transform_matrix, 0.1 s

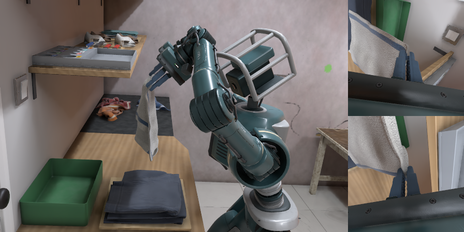R 384 -87 1281, 71 1 -70, 70 2 71, 6. L 385 94 1282, 71 -9 -70, 70 0 71, 4. Base. Camera 356 1111 1516, -4 -95 -31, -100 3 6
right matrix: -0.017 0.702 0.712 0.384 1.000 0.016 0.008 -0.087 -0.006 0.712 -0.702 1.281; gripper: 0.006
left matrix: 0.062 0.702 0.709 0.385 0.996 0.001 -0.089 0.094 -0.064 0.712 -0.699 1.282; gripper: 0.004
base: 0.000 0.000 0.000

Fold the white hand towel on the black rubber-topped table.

right matrix: -0.016 0.705 0.709 0.384 1.000 0.017 0.006 -0.087 -0.008 0.709 -0.706 1.281; gripper: 0.004
left matrix: 0.060 0.705 0.706 0.385 0.996 0.002 -0.086 0.095 -0.062 0.709 -0.702 1.282; gripper: 0.000
base: 0.000 -0.001 0.000
